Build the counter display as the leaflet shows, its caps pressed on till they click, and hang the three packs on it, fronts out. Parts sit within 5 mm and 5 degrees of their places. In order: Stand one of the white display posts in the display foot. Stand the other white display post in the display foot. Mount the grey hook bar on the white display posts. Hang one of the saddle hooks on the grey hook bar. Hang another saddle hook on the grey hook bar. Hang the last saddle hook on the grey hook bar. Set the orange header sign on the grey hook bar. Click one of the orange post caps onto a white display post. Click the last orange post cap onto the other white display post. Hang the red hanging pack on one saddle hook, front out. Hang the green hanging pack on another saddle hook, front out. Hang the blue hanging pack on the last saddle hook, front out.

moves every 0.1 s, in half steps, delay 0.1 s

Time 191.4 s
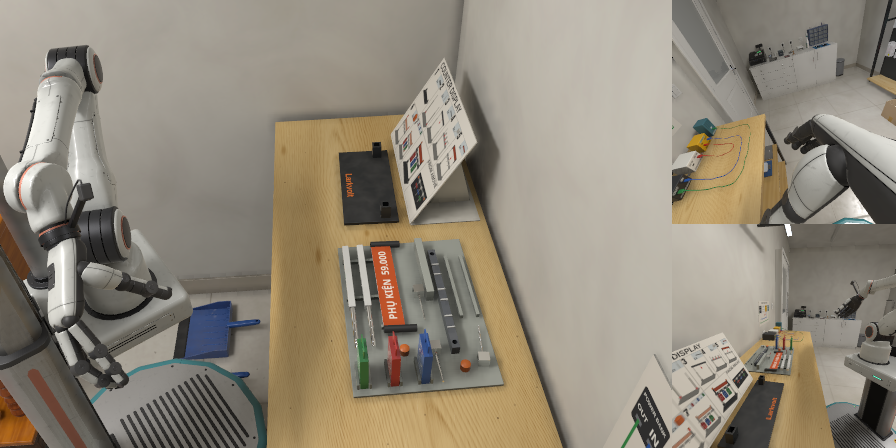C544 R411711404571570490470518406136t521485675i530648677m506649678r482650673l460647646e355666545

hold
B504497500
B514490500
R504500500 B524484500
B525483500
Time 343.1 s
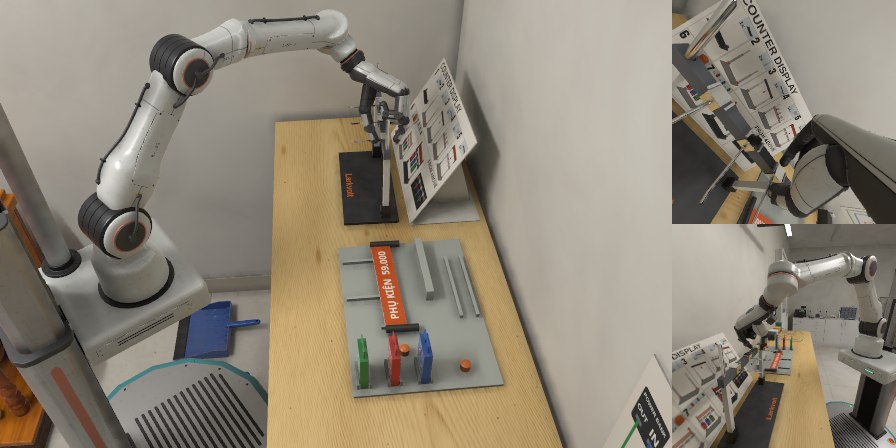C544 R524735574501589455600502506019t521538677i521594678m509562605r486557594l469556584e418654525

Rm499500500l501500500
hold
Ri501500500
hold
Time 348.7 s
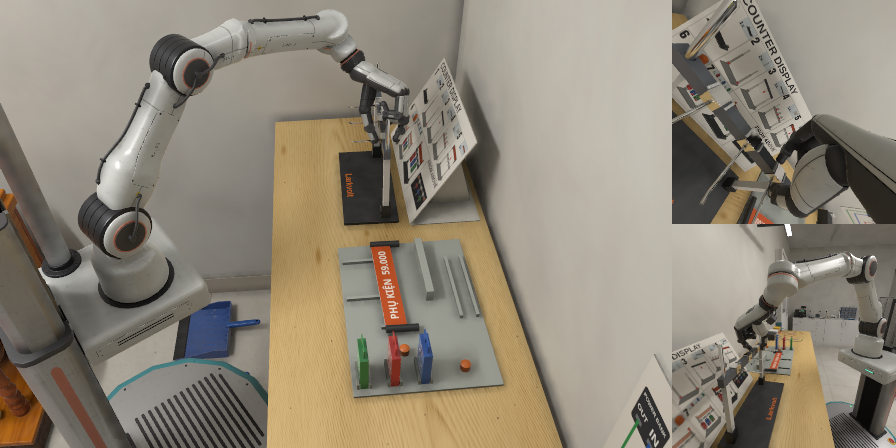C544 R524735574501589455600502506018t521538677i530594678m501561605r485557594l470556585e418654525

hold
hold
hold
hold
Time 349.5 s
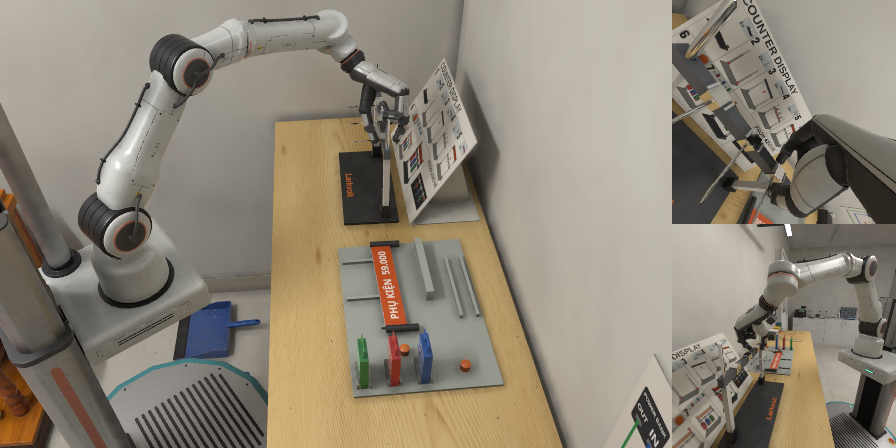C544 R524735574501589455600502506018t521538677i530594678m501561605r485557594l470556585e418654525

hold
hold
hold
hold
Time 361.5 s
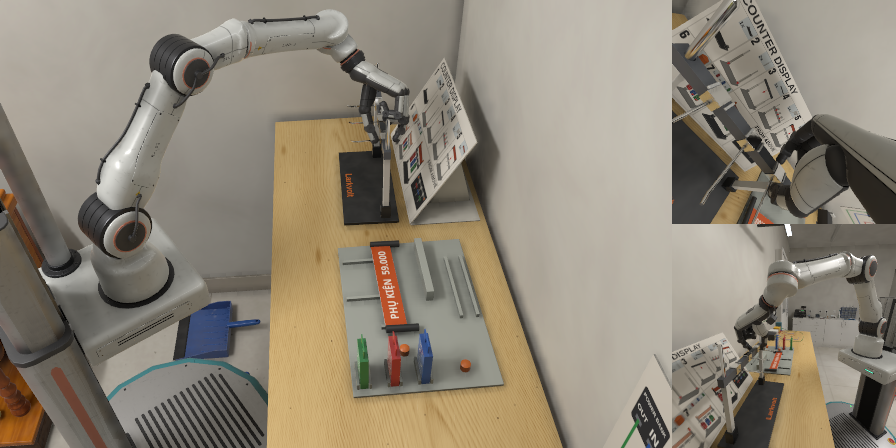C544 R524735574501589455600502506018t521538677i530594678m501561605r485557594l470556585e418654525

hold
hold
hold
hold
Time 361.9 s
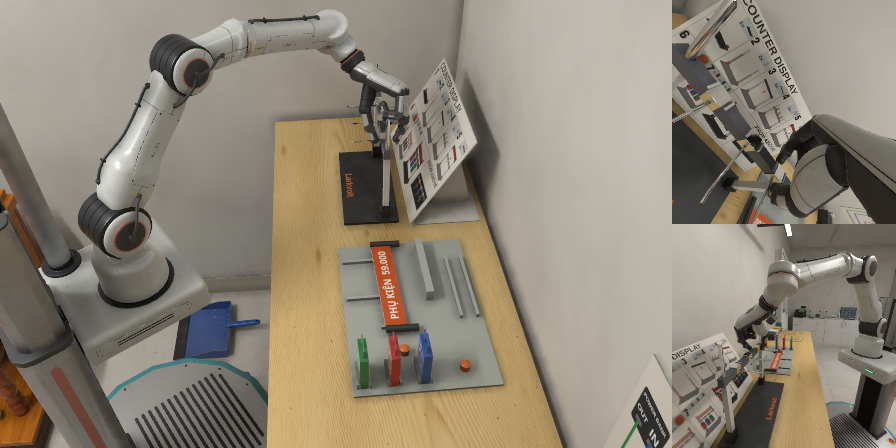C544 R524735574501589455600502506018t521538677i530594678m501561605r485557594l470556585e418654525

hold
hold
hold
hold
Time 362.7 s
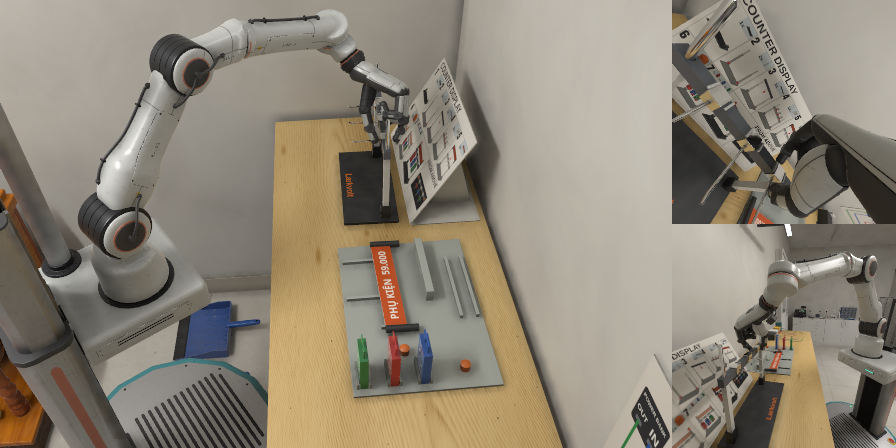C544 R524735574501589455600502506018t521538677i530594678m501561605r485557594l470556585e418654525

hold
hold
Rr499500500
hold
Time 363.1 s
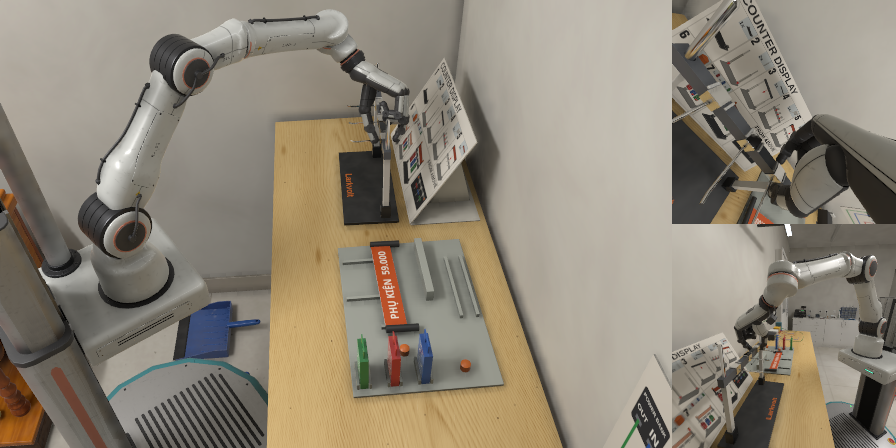C544 R524735574501589455600502506018t521538677i530594678m501561605r485557594l470556585e418654525

hold
hold
hold
hold
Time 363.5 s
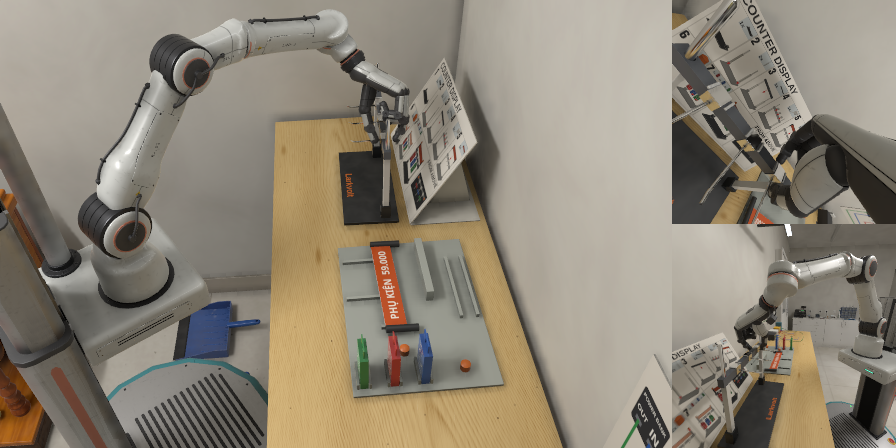C544 R524735574501589455600502506018t521538677i530594678m501561605r484557594l469556585e418654525

hold
hold
hold
hold
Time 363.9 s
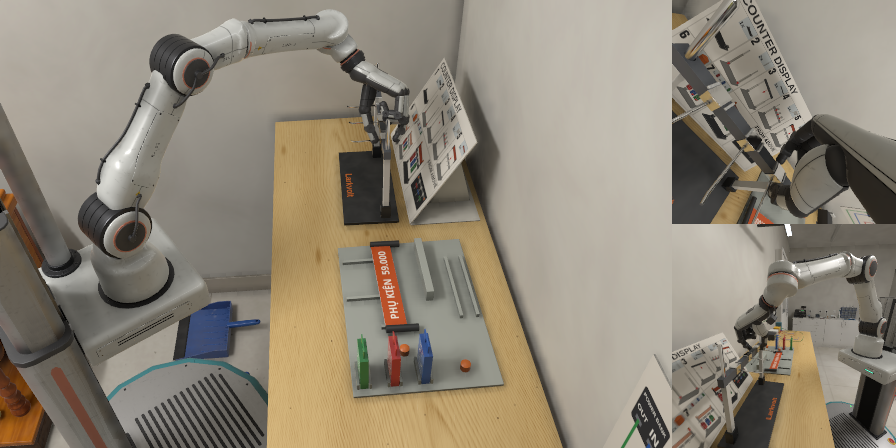C544 R524735574501589455600502506018t521538677i530594678m501561605r484557594l469556585e418654525

hold
hold
hold
hold
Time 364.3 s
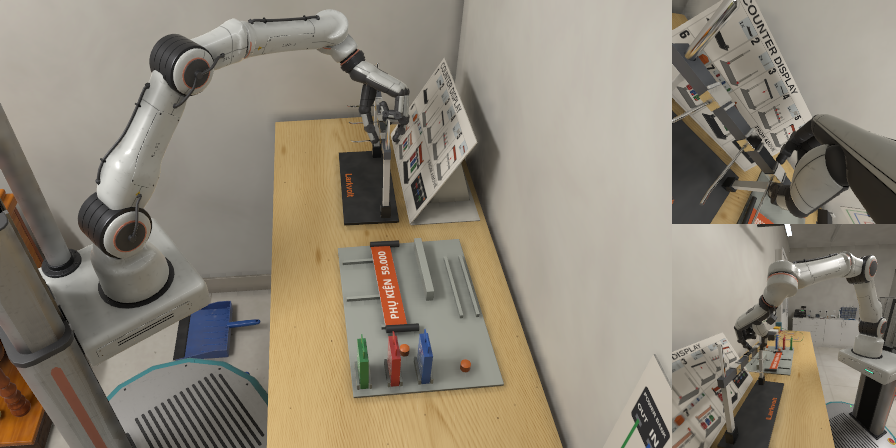C544 R524735574501589455600502506018t521538677i530594678m501561605r484557594l469556585e418654525

hold
hold
hold
hold
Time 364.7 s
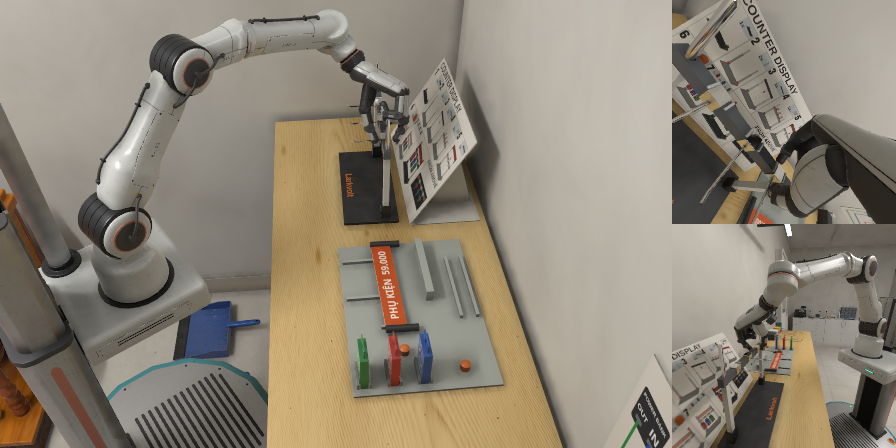C544 R524735574501589455600502506018t521538677i530594678m501561605r484557594l469556585e418654525

hold
hold
Rr501500500
hold
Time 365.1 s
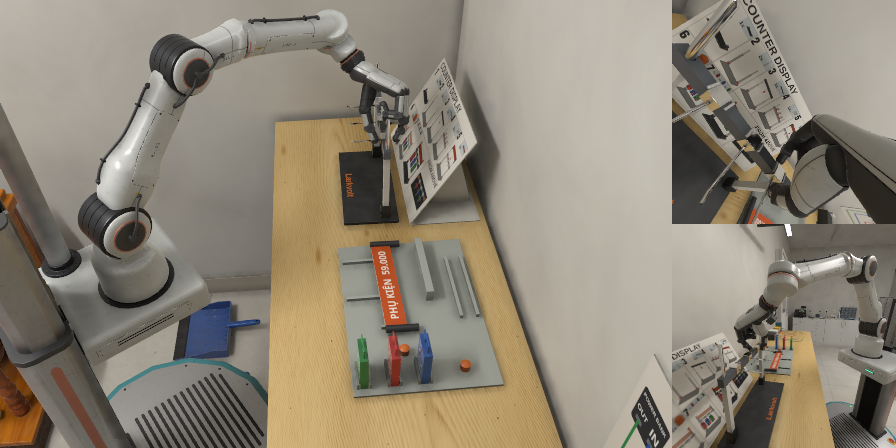C544 R524735574501589455600502506018t521538677i530594678m501561605r485557594l469556585e418654525

hold
hold
hold
hold
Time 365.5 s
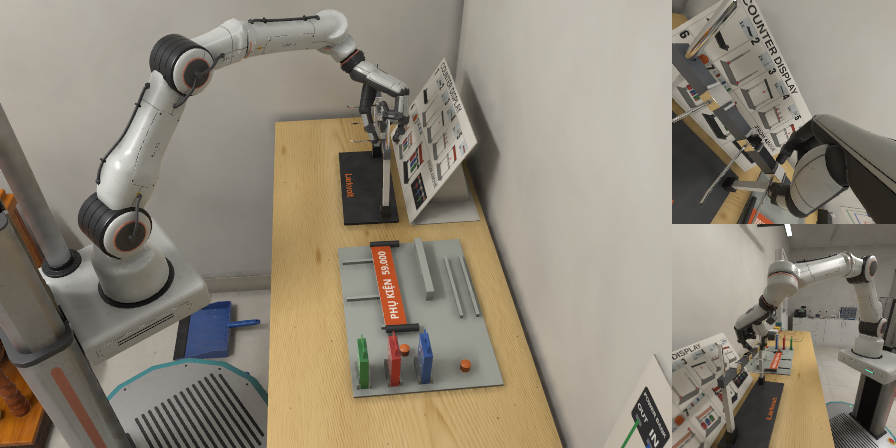C544 R524735574501589455600502506018t521538677i530594678m501561605r485557594l470556585e418654525

hold
hold
hold
hold
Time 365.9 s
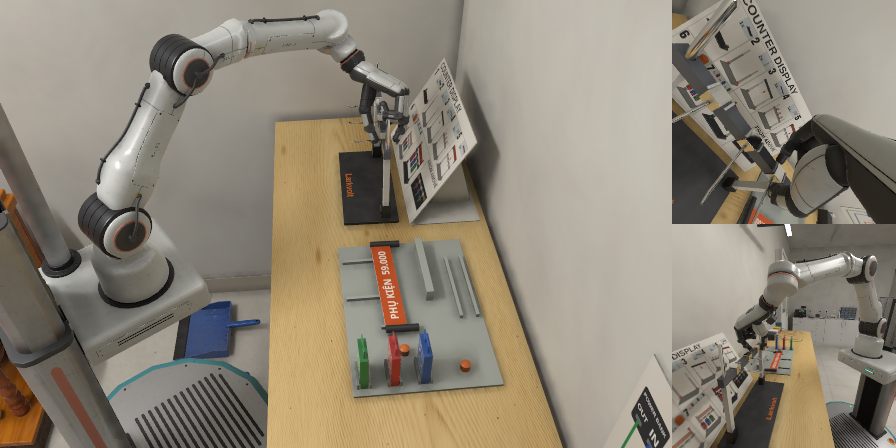C544 R524735574501589455600502506018t521538677i530594678m501561605r485557594l470556585e418654525

R499482497
R499466497
R498460499t500501500
R498466499
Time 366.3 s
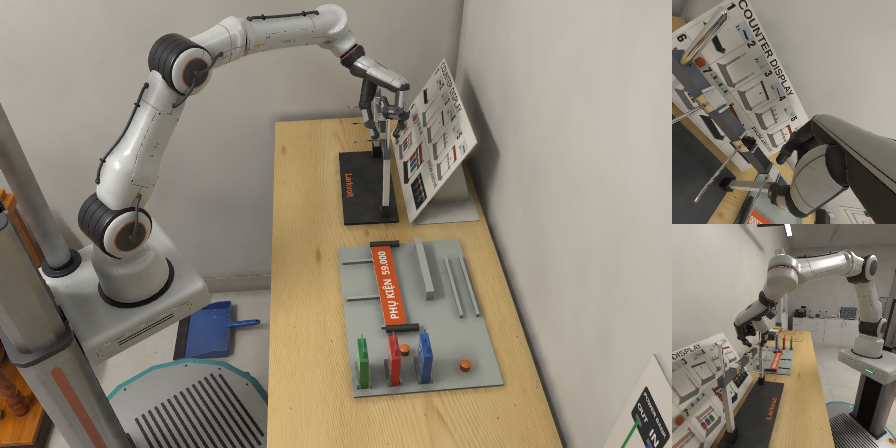C544 R524731574501589455600502506018t521538677i530594678m501561605r485557594l470556585e418653525

R499480497t500501500
R499490497
hold
Rr499500500
Ri502500500
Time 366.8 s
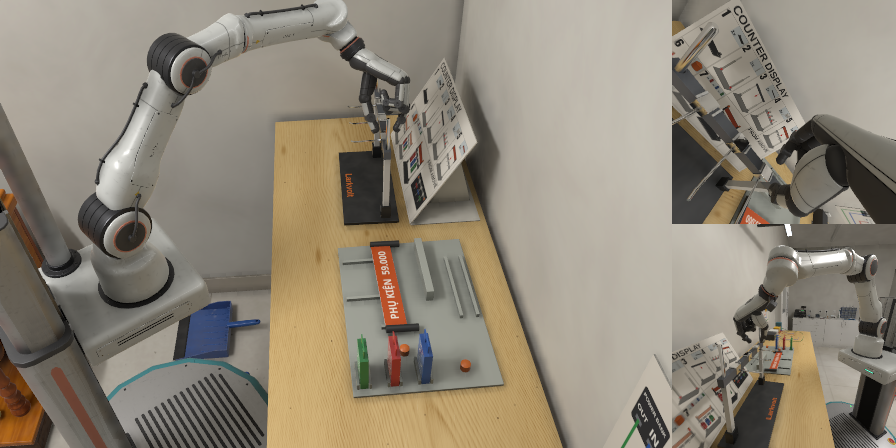C544 R524727574501589455600502506017t521539677i530594678m501561605r485557594l470556585e417653524

Rt500495502i504507502m499500505
Rt499478503i506525504m499505528
Rt500465502i506539502m499530557
Rt500455497i508535498m501567563
Rt501467495i505522496m499574539
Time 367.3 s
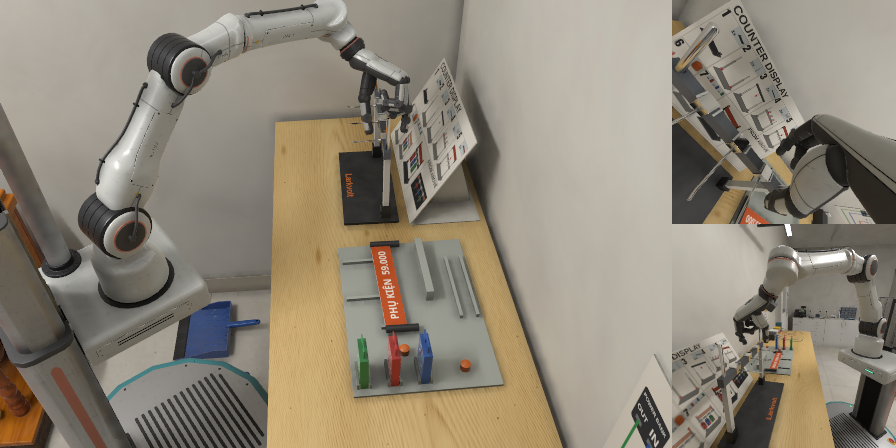C544 R524727574501589454600502506055t521517680i538622682m506566639r484557594l469556585e417653524

Ri500515496m497553511
Ri497509497m501526500
Ri496505499m501511500
Ri497502500m503504500
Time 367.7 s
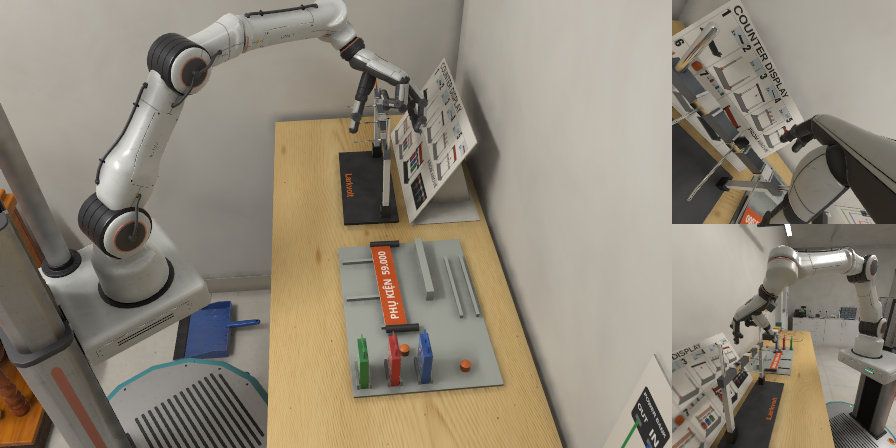C544 R524727574501589454600502506136t522485675i540647677m503646678r484557594l469556585e417653524

Ri497500500
Rm502500500
hold
Ri499504499m501500500
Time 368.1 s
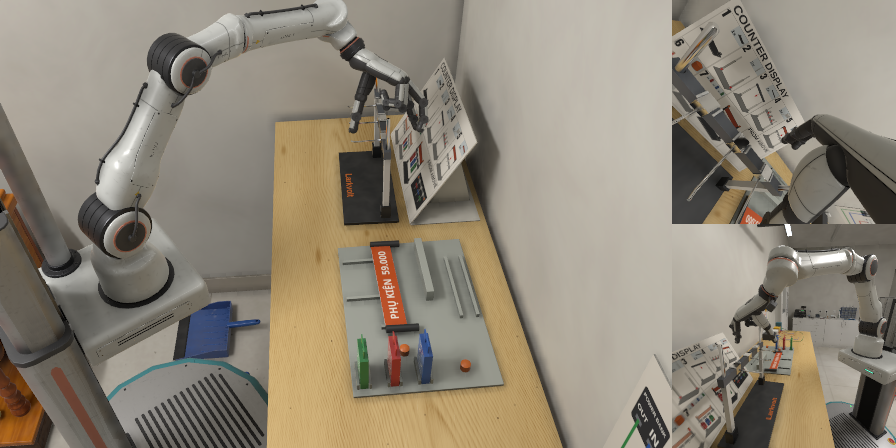C544 R524727574501589454600502506136t522484675i536644678m506649678r484557594l469556585e417653524

Rm501500500
hold
R483490497m501500500
R465478495
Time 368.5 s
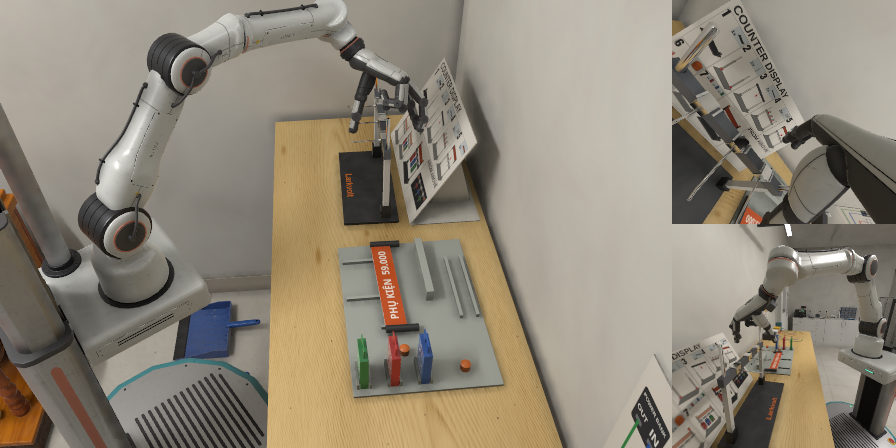C544 R523727574501589454600502506136t522484675i535648677m508649678r484557594l469556585e416652524

R455470496
R455472496i499500500
R470482495
R488492497
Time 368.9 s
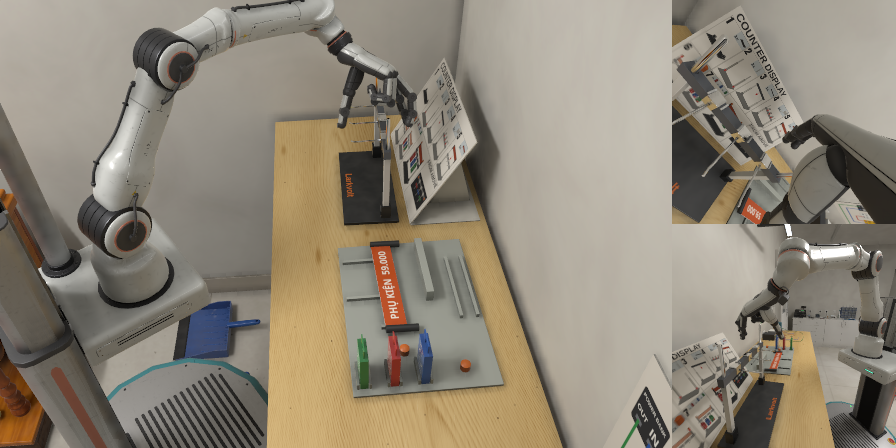C544 R515722574502589455600501506136t522484675i534648677m508649678r484557594l469556585e410647521

hold
R499498497m501500500
hold
hold
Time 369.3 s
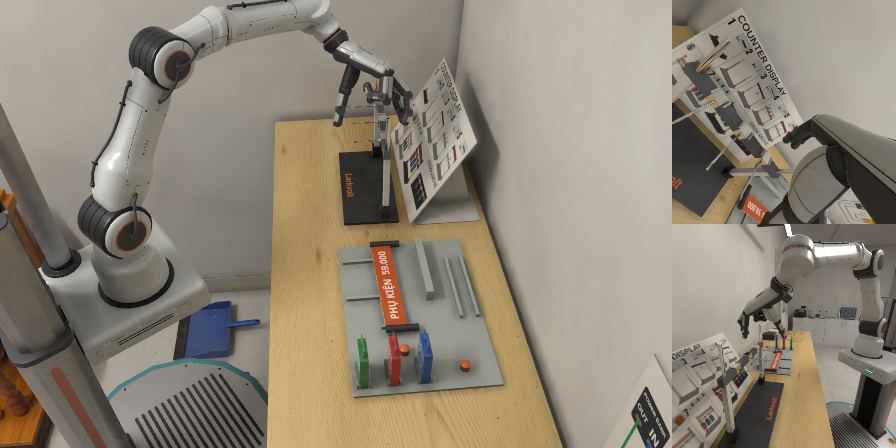C544 R514722574501589454600502506136t522484675i534648677m508649678r484557594l469556585e411647521

hold
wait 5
Re498508499
Re498514499
R498496499e498518499
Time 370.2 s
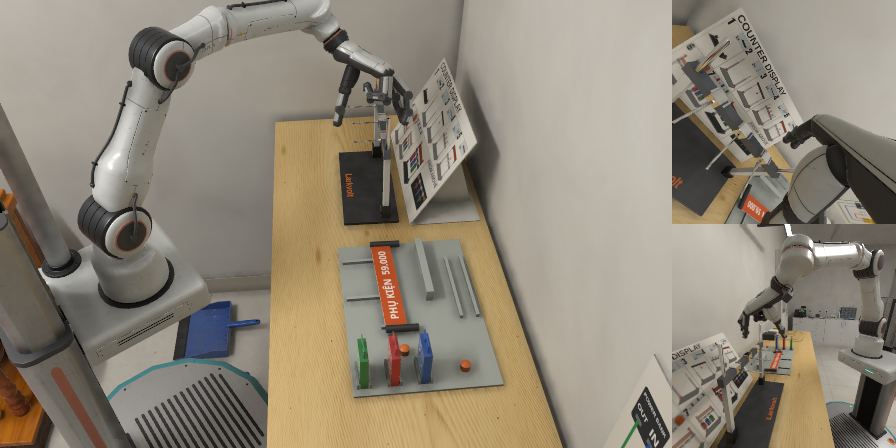C544 R514721574501589455600502506136t522484675i534648677m509649678r484557594l469556585e410648521

Re498520499
Re499524497
Re499528497
Re499532497
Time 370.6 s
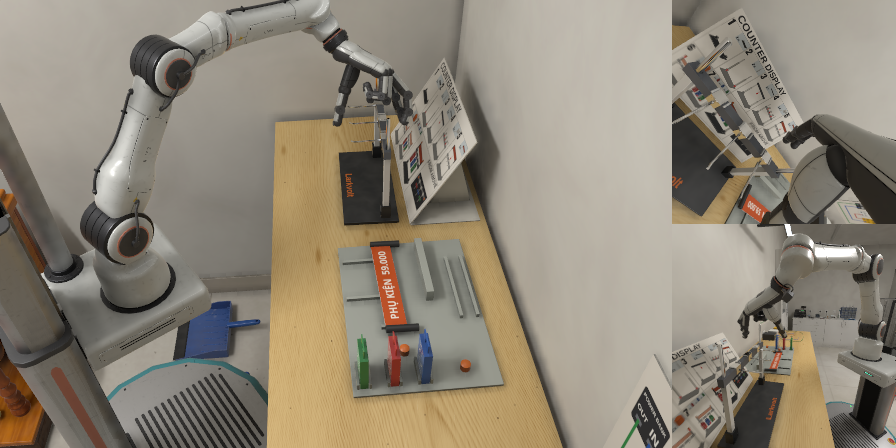C544 R514721574501589455600502506136t522484675i534648677m509649678r484557594l469556585e410654520

Re498534499
Re501538498
Re500540500
Re500542500
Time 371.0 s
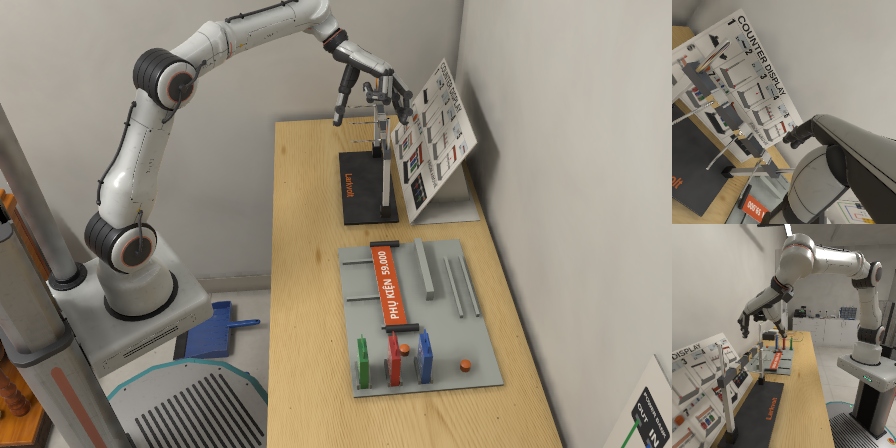C544 R514721574501589455600502506136t522484675i534648677m509649678r484557594l469556585e410662520

Re500536500
R498498496e500534500
R498500496e500542500
Re502542501
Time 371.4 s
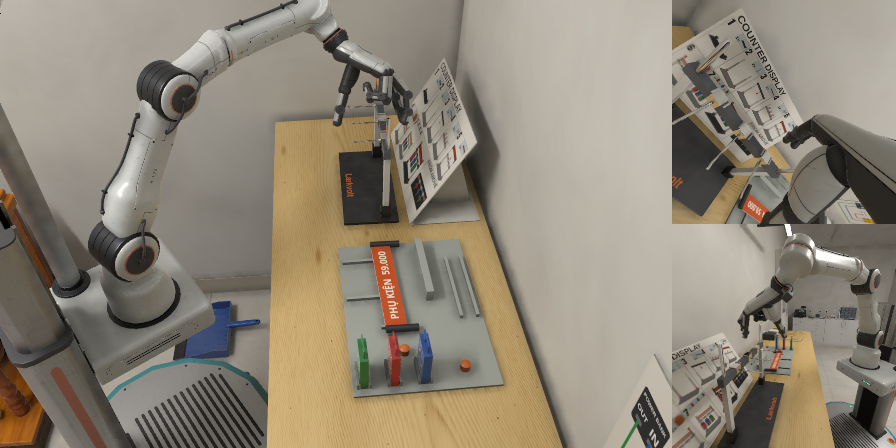C544 R514721574501589455600502506136t522484675i534648677m509649678r484557594l469556585e410668520

Re505544503
Re504544505
Re507544504
Re506544506
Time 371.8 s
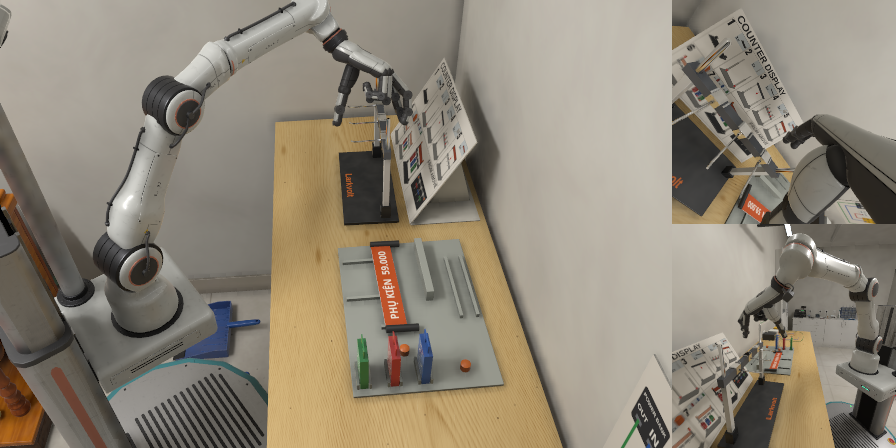C544 R514721574501589455600502506136t522484675i534648677m509649678r484557594l469556585e411675521

R499500497500498500500e506544506
Re507548507
Re510552511
Re511554512
